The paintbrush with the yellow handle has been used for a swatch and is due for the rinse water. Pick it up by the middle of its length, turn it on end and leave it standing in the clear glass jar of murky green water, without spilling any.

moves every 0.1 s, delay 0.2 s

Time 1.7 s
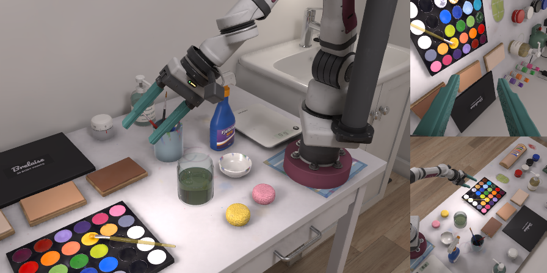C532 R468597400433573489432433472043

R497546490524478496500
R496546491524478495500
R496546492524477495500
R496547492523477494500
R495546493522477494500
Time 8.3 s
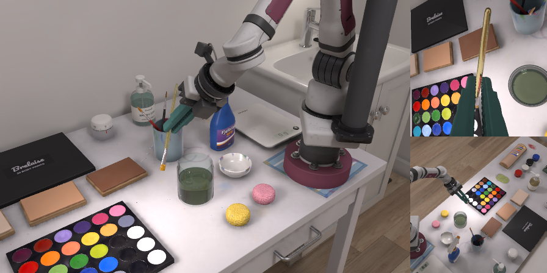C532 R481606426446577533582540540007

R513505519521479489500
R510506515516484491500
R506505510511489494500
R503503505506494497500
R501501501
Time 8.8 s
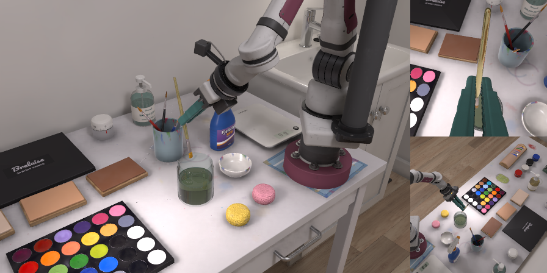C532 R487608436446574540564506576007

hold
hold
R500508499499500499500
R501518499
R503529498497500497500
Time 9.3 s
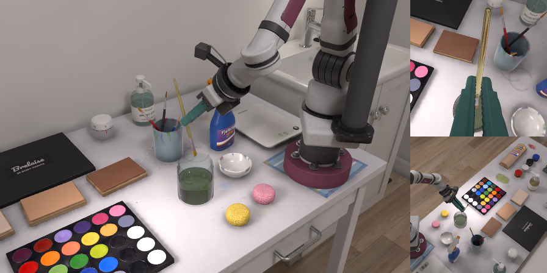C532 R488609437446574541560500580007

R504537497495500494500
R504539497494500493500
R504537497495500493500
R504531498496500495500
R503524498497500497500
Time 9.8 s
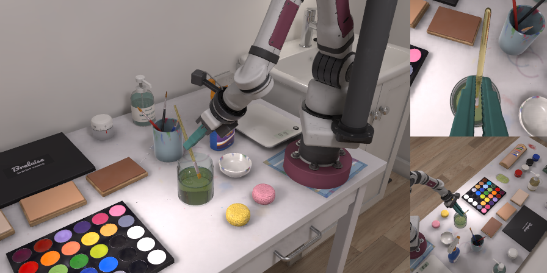C532 R490626436452580536560500580007

R502518499498500498500
R501514499
R501510499
R500506499
R500503500
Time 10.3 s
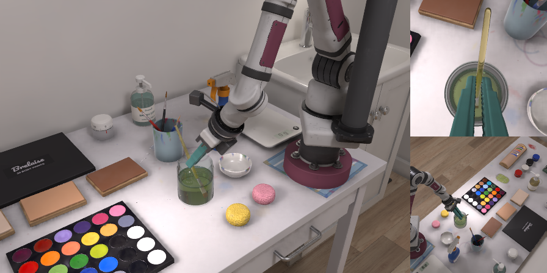C532 R491636435456583534561500580007

R500501500
hold
hold
R500500500500500500513
hold
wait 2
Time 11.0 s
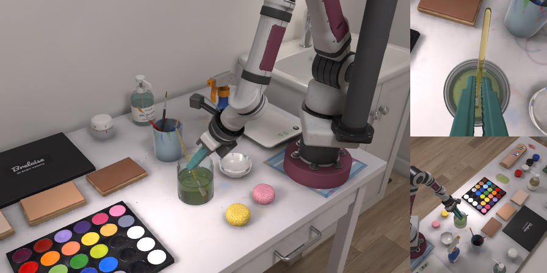C532 R491638435456583533560500580007

hold
hold
R501497499
R503491498
R506481495500500500505
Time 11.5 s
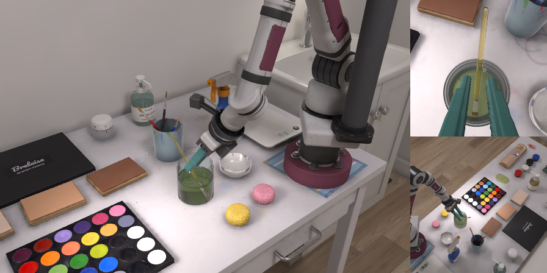C532 R491638435456583534560500580020

R509470493
R511461491500500500540
R512456491500500500540
R511459492500500499540
R508467495500500499531
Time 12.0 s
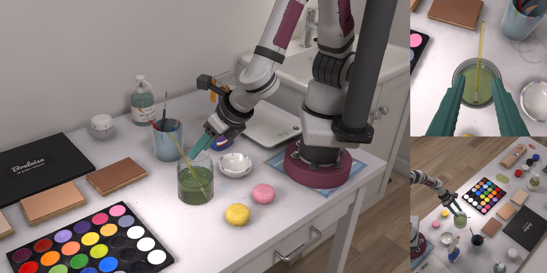C532 R495624432455583533560501580042

R504479497
R502491499
hold
hold
hold
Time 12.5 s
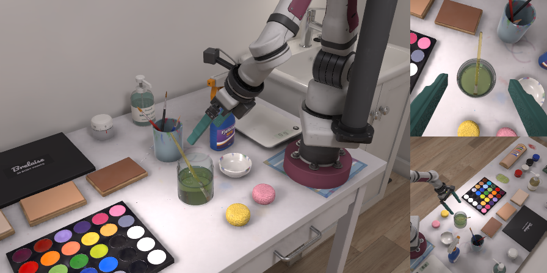C532 R498612430456584533560500580080

hold
hold
hold
hold
hold
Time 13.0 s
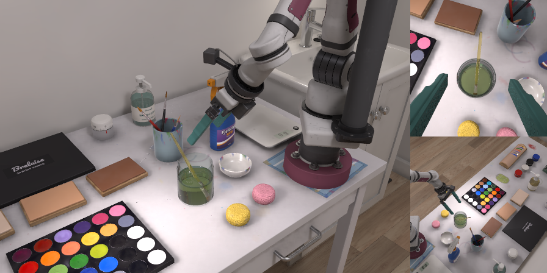C532 R498612430456584533560500580080

hold
hold
hold
hold
hold
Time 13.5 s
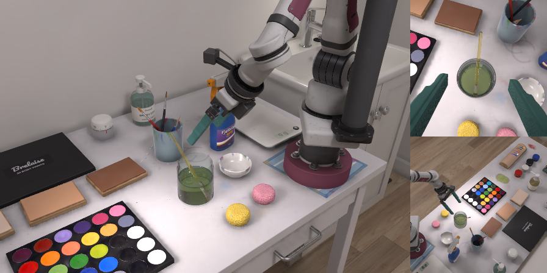C532 R498612430456584533560500580080

done
